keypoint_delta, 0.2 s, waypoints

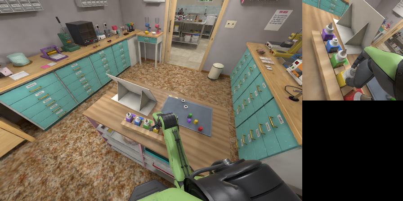R 34 591 350, 0 100 0, -27 0 96, 20, tips 17 22 124, 15 70 125, 6 44 70, -10 41 62. Base. Head -17 46. Camera 709, 0 72 70, 100 0 0

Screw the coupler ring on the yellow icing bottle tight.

R500499499502501497499500506t487501500i511499500m500500499r500500500 B500500500
